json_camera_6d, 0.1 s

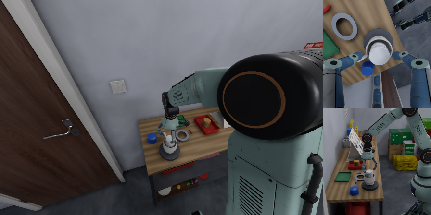R 44 160 630, 0 79 62, -69 45 -57, 76, tips 0 -46 146, 40 23 146, -40 23 146. Base. Camera 677, 0 -79 -62
{"arm": {"position": [0.044, 0.160, 0.630], "rotation": [0.726, 0.425, -0.540, -0.687, 0.445, -0.574], "gripper": 0.076, "thumb": [0.000, -0.046, 0.146], "index": [0.040, 0.023, 0.146], "middle": [-0.040, 0.023, 0.146]}, "base": [0.000, 0.000, 0.000]}

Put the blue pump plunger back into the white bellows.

{"arm": {"position": [0.008, 0.138, 0.645], "rotation": [0.750, 0.408, -0.520, -0.661, 0.459, -0.593], "gripper": 0.081, "thumb": [0.000, -0.049, 0.146], "index": [0.042, 0.024, 0.146], "middle": [-0.043, 0.024, 0.146]}, "base": [0.000, 0.000, 0.000]}
